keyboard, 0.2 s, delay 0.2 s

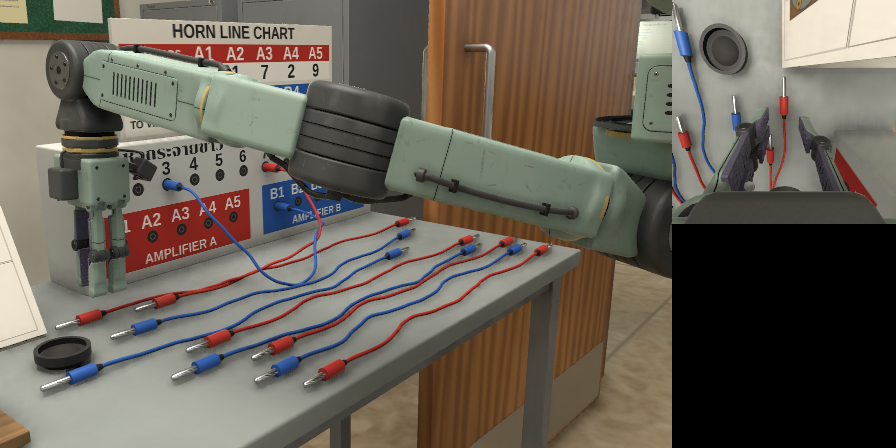R -297 265 789, -3 100 -5, -76 0 65, 38. Base. Camera 324, 0 25 97, 100 1 0

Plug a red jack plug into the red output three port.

> f4 w1
